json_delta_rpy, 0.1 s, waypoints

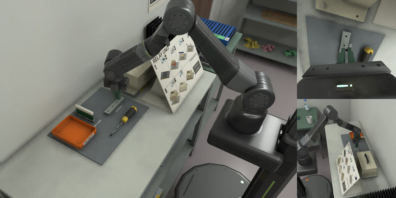R 641 128 67, 2 -7 -100, -95 -31 1, 8. Base. Camera 74 901 934, 34 -66 -68, -87 -50 5

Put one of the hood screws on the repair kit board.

{"arm": {"position": {"x": 6.0, "y": 62.3, "z": -6.2}, "rotation": {"roll": 0.3, "pitch": -0.1, "yaw": -0.3}, "grip": 0.00}, "base": {"forward": -0.1, "left": 0.1, "turn_left": 0.0}}
